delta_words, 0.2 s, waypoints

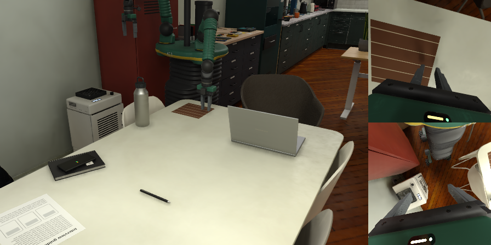R -381 340 2363, 0 100 0, 71 0 -71, 110. L 136 705 1870, 0 100 0, 84 0 -55, 32. Base. Camera 739, 0 39 92, 100 0 0

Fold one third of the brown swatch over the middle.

R right 0 L down 3 B500500500
